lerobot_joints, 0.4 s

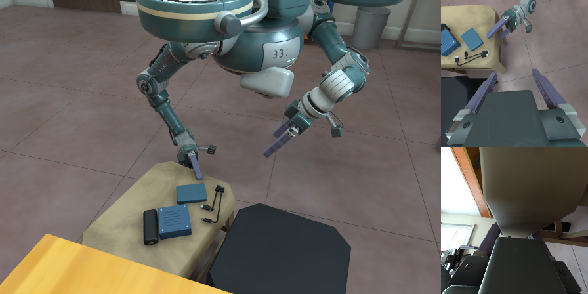R joints -47 25 -24 84 52 71 64, 171 -284 274, 97 -23 0, 0 0 -100, 50. L joints 67 -5 -63 70 -91 99 108, 260 -101 419, -42 -31 -85, -60 80 0, 80. Torso joints 22. Camera 765 -554 940, -67 39 -63, 49 87 0
{"right_j1.pos": -47.1, "right_j2.pos": 25.3, "right_j3.pos": -24.4, "right_j4.pos": 84.1, "right_j5.pos": 51.7, "right_j6.pos": 70.5, "right_j7.pos": 63.9, "right_grip.pos": 62, "left_j1.pos": 67.1, "left_j2.pos": -4.8, "left_j3.pos": -62.6, "left_j4.pos": 70.0, "left_j5.pos": -91.1, "left_j6.pos": 99.0, "left_j7.pos": 108.3, "left_grip.pos": 100, "t1.pos": 21.9}

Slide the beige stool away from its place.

{"right_j1.pos": -47.8, "right_j2.pos": 19.0, "right_j3.pos": -28.2, "right_j4.pos": 82.5, "right_j5.pos": 47.6, "right_j6.pos": 73.9, "right_j7.pos": 60.2, "right_grip.pos": 50, "left_j1.pos": 67.0, "left_j2.pos": -4.5, "left_j3.pos": -62.6, "left_j4.pos": 70.6, "left_j5.pos": -91.1, "left_j6.pos": 99.0, "left_j7.pos": 108.5, "left_grip.pos": 100, "t1.pos": 21.7}
